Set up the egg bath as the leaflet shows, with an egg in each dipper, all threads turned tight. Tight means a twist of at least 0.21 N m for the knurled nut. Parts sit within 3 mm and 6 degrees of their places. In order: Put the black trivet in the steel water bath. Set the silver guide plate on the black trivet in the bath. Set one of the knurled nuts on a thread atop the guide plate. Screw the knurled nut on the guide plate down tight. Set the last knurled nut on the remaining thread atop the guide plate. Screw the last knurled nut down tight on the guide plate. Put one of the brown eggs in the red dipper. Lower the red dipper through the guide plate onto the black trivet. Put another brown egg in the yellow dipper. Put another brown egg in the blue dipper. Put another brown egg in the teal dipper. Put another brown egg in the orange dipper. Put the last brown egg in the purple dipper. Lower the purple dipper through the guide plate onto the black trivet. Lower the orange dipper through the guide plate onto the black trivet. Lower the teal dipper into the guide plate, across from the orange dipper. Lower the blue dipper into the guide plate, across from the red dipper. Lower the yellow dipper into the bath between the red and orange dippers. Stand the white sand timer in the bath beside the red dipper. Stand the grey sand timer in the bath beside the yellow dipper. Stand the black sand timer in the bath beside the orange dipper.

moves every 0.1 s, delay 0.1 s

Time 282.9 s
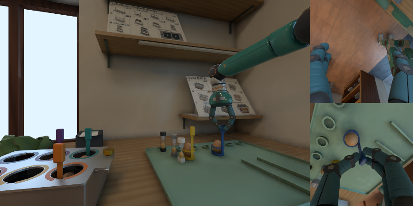C500 R572525385502599490578492437005t500489646i512511646m488511647e598454323 L393498168500600500570500571126t500575645i512426647m488426647e431461107 E454500

Ri500496500
Rt500502499i500501500m500498499
Rt500510496i500495498m500492497
Rt500518491i500489494m500485494
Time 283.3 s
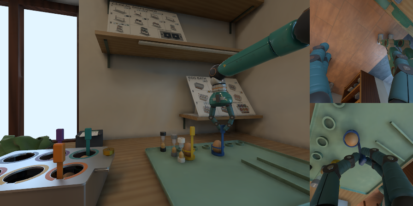C500 R572525385502599490578492437003t500489646i512507646m488512647e598454323 L393498168500600500570500571126t500575645i512426647m488426647e431461107 E454500

Rt500523487i500484492m500481491
Ri500488493m500480490
Rt500519489i500490495
Ri500492496m500479490
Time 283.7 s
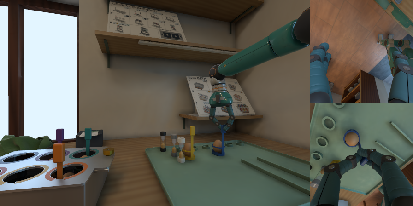C500 R572525385502599490578492437000t500493644i512500643m488511647e598454323 L393498168500600500570500571126t500575645i512426647m488426647e431461107 E454500

Rt500518490
hold
R500498500
R500490500
R500479500
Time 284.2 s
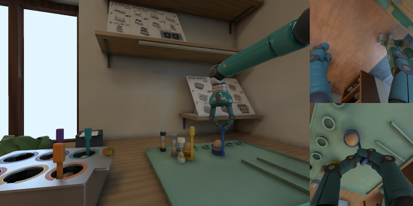C500 R572525385502599490578492437000t500493644i512500643m488511647e598454323 L393498168500600500570500571126t500575645i512426647m488426647e431461107 E454500

R500467500
R500459500
R500463501
R499473500
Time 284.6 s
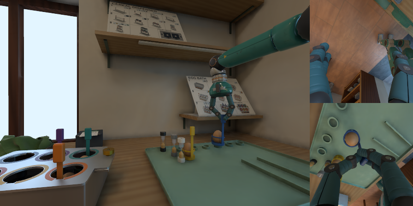C500 R572512385502599490578492437000t500493644i512499643m488511647e598453322 L393498168500600500570500571126t500575645i512426647m488426647e431461107 E454500

R499487500
R500496500
hold
hold
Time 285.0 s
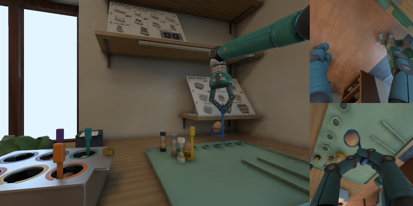C500 R572505385502599490578492438000t500493644i512499643m488511647e598452322 L393498168500600500570500571126t500575645i512426647m488426647e431461107 E454500

B501502500
B505508500
B510517500
B515524500
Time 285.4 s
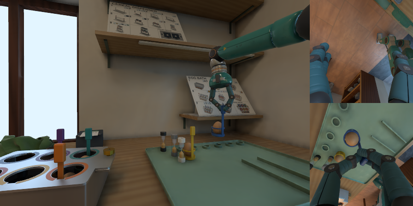C500 R571505385502599490578492438000t500493644i512499643m488511647e597452322 L392497168499600500570501571126t500575645i512426647m488426647e430461107 E454500

B517528500
B517528500
B514524500
B509516500
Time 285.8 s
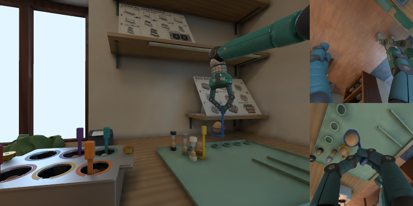C500 R567504384503599490578492438000t500493644i512499643m488511647e594451321 L390497165500600500569500572126t500575645i512426647m488426647e429460104 E454500

B504507500
Rt500517491m500478489
hold
hold
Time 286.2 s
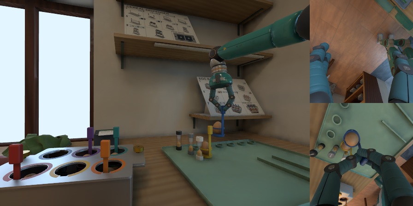C500 R569504387503599490578492438000t500493644i512499643m488511647e596451324 L392497168500600500570500572126t500575645i512426647m488426647e431460107 E454500

hold
hold
hold
hold
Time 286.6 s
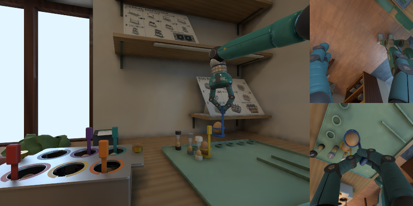C500 R569504387502599490578492438000t500493644i512499643m488511647e596451324 L392497167500600500570500572126t500575645i512426647m488426647e431460107 E454500

R500491500
R498480500500499500500
R493467498500496500500
R488461497500493500500
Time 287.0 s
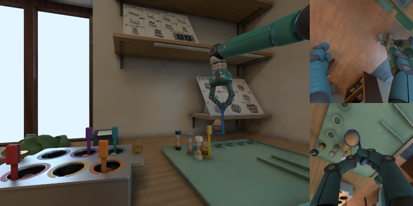C500 R569500387502599490579492439000t500493644i512499643m488511647e595451324 L392496167500600500570500572126t500575645i512426647m488426647e431460107 E454500

R488470496500492500500
R488485496500493499500
R489493497500493500500
R489494497500493500500
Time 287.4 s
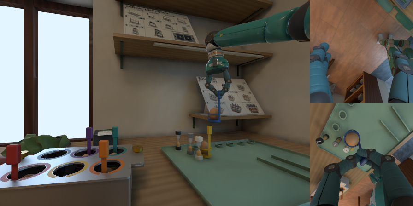C500 R564488385504599490584492447000t500493644i512499643m488511646e592451326 L392497167500600500570500572126t500575645i512426647m488426647e431460107 E454500

R489493497499493500500
R489493497500494500500
R489493497500494500500
R489494497500493500500
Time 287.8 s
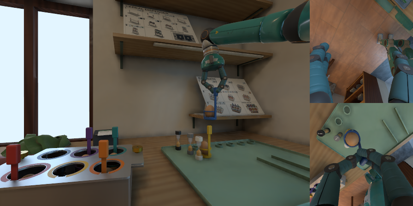C500 R559485384505599490589492456000t500493644i512499643m488511646e590451327 L392497168500600500570500572126t500575645i512426647m488426647e431460107 E454500

R488494497500493500500e494496502
R482494495500489500500e493493502
R462494489500477500500e488493505
R444496483500466500500
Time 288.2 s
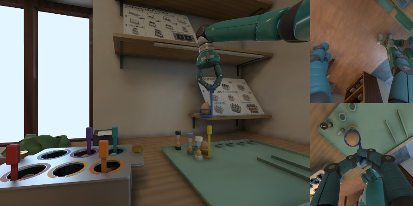C500 R554482382506599491594492467000t500493644i512499643m488511646e588450328 L392496167500600500570500572126t500575645i512426647m488426647e431460107 E454500

R436498480499460500500
R436499480499460500500
R437498481500460500500
R437498481500461500500e462495512
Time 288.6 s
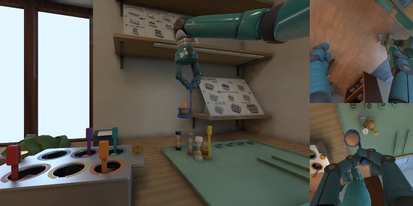C500 R529482374510599496597491521000t500493644i512499643m488511646e578449334 L392497168500600500570500572126t500575645i512426647m488426647e431460107 E454500

R437499481500461500500e460494510
R437499481500461500500e458495508
R436498481500460501500t500517491m500477488e457491504
R437499481500461501500e457488500
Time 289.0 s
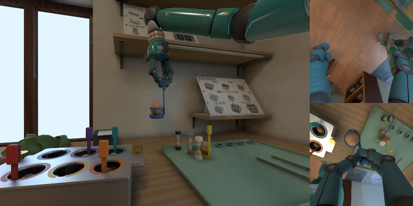C500 R501480366512599503569490572000t500493644i512499643m488511646e560446338 L392496167500600500570500572126t500575645i512426647m488426647e431460107 E454500

R438498481500461501500e455490498
R438499481500460500500
R438500481500460500500
R437498481501460501500
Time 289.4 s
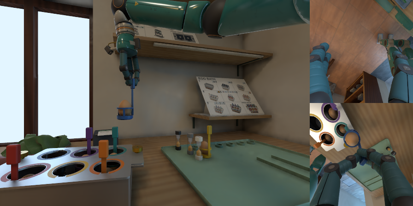C500 R474480358508599509517490598000t500493644i512499643m488511646e540443338 L392497167500600500570500572126t500575645i512426647m488426647e431460107 E454500

R437498481501460501500
R438501481500461501500
R440509481500462500500
R446520484500465501500
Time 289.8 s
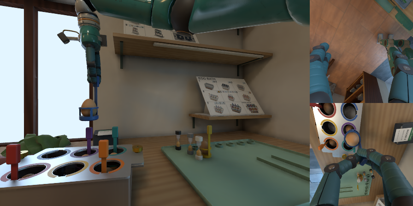C500 R447480350501599512460489591000t500493644i512499643m488511646e518443332 L392496167500600500570500572126t500575645i512426647m488426647e431460107 E454500

R462532489500475501500
R479538494500485501500
R491533498501493501500
R498522499
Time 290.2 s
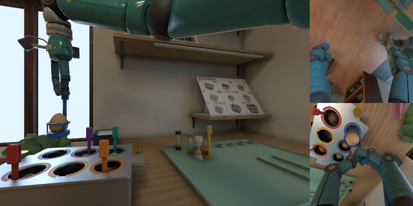C500 R430492344496599511428489569000t500493644i512499643m488511646e505450328 L392497168500600500570500572126t500575645i512426647m488426647e431460107 E454500

R500511499500500500500
hold
R500500500
hold
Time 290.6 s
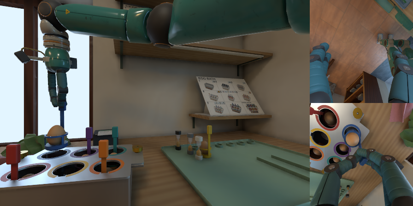C500 R429498344495599512427488568000t500493644i512499643m488511646e505453329 L392496167500600500570500572126t500575645i512426647m488426647e431460107 E454500

hold
R499502499499500499500
R498505498498499499500
R498507498
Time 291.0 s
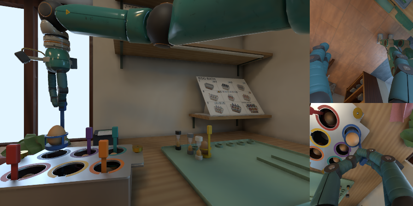C500 R429498344496599511427489568000t500493644i512499643m488511646e505453329 L392496167500600500570500572126t500575645i512426647m488426647e431460107 E454500

R499507499499500499500
R500508499
R500508500
R500505500
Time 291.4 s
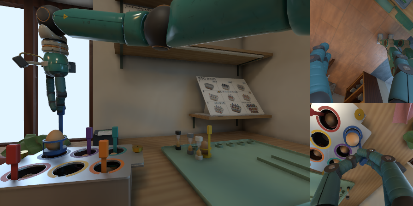C500 R428502343497599510427491567000t500493644i512499643m488511646e504455329 L392496167500600500570500572126t500575645i512426647m488426647e431460107 E454500

hold
hold
R500502500
R500504500
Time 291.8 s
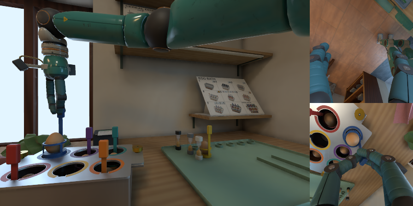C500 R428503343497599510427491567000t500493644i512499643m488511646e504456329 L392496167500600500570500572126t500575645i512426647m488426647e431460107 E454500

R500506500
R500506500
R500504500
hold
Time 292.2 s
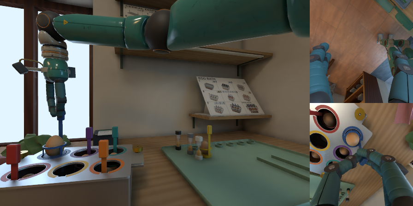C500 R428505343497599510427491567000t500493644i512499643m488511646e504457329 L392496167500600500570500572126t500575645i512426647m488426647e431460107 E454500

Rt500516492m500476487
hold
R500501500
R500507500
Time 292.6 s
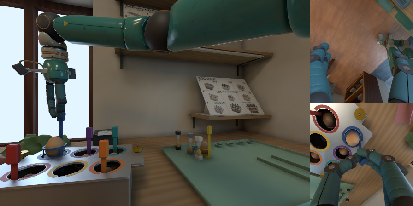C500 R428506343497599510427491567000t500493645i512499643m488510646e504457330 L392496167500600500570500572126t500575645i512426647m488426647e431460107 E454500

R500515500
R500519499
R500520499e502506502
R500518500
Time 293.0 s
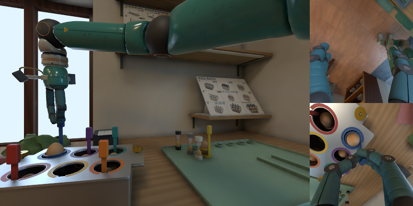C500 R428511343497599510427491567000t500492645i512499643m488510646e504460330 L392496168500600500570500572126t500575645i512426647m488426647e431460107 E454500

R500514500
R500512500
R500509500
R500505500
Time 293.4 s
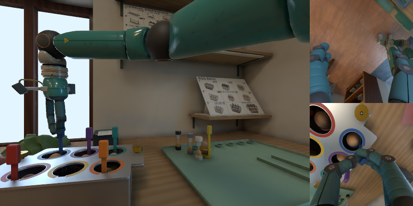C500 R428518343497599510427491567000t500492645i512499643m488510646e504462331 L392497167500600500570500572126t500575645i512426647m488426647e431460107 E454500

hold
hold
R499500500499503501500t500515493i500494497m500479489
R498500501499505501500t500510496i500498499m500483492
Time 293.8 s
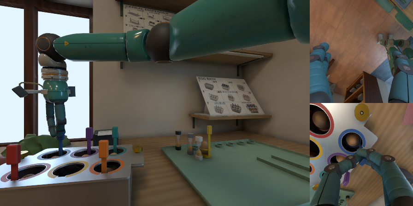C500 R428519343497599510427491567000t500492645i512499643m488510646e504463331 L392497167500600500570500572126t500575645i512426647m488426647e431460107 E454500

Rt500507497i500499500m500485493
Rt500505498i500501500m500490496
Rt500502499i500500499m500496499
Rt500500499m500501500
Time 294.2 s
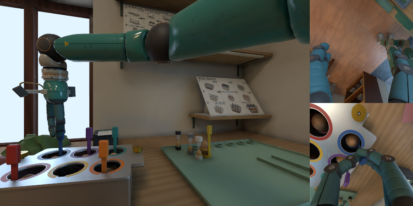C500 R428519343497600509430491571000t500492645i512500643m488510646e504463331 L392497167500600500570500572126t500575645i512426647m488426647e431460107 E454500

Rt500498500i500501500m500502500
Rt500497500i500503500m500503499
Rt500496500i500505500m500504499
Rt500494500i500512502m500505499
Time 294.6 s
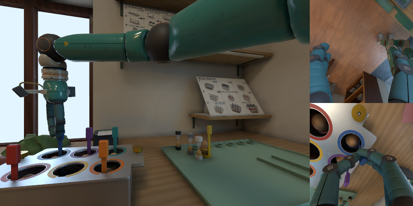C500 R428519343497600509430491571001t500489645i512501643m488514646e504463331 L392497167500600500570500572126t500575645i512426647m488426647e431460107 E454500

Ri500513503m500505500
Ri500510503m500503500
Rm500499501
hold
